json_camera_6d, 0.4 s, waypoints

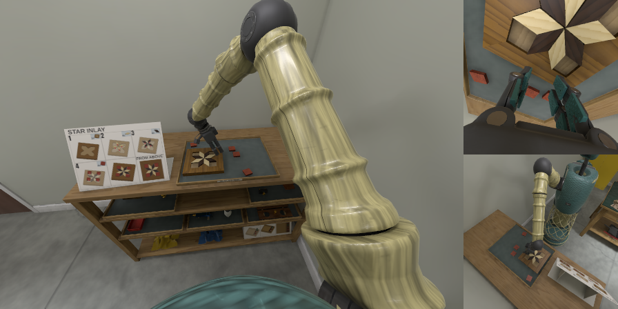R -84 -33 893, 36 64 68, -38 -57 73, 44. Camera 612, 0 -78 -62
{"arm": {"position": [-0.084, -0.033, 0.893], "rotation": [-0.855, 0.517, -0.041, -0.378, -0.566, 0.733], "gripper": 0.044}}

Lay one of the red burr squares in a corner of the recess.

{"arm": {"position": [-0.059, -0.053, 0.918], "rotation": [-0.682, 0.684, -0.259, -0.673, -0.449, 0.588], "gripper": 0.049}}
